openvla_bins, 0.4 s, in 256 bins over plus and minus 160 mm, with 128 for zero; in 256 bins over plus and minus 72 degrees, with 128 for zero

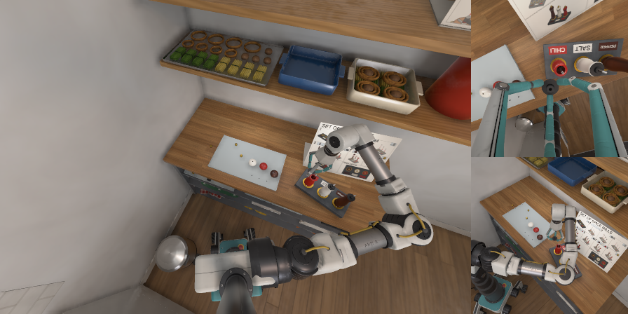R 397 72 891, 0 48 88, 27 85 -46, 32, tips 0 -21 199, 21 12 199, -18 12 199. Base. Camera 1011, -1 -49 -87

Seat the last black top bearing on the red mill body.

146 133 130 128 128 128 25 128 128 128 128 128 128 128 128 128 128 128 128
